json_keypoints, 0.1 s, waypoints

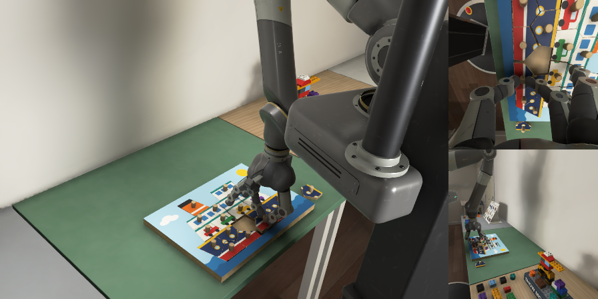R 281 75 59, 0 0 -100, 95 32 0, 7, tips 0 -18 175, 30 98 176, 0 12 178, -30 95 176. Base. Camera -436 630 782, 74 -43 -52, -45 -89 9
{"arm": {"points": [280.9, 75.0, 178.7, 268.1, 70.3, 58.7, 293.7, 79.1, 58.7], "thumb": [0.0, -17.9, 175.5], "index": [30.3, 97.6, 175.5], "middle": [0.0, 12.5, 177.7], "ring": [-30.3, 94.7, 176.0]}, "base": [0.0, 0.0, 0.000]}

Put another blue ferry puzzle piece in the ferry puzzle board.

{"arm": {"points": [281.4, 75.6, 170.0, 271.9, 71.5, 50.0, 290.8, 78.1, 50.0], "thumb": [0.0, -9.8, 172.0], "index": [30.3, 97.3, 175.7], "middle": [0.0, -1.2, 171.3], "ring": [-30.3, 94.6, 176.1]}, "base": [0.1, 0.0, 0.000]}
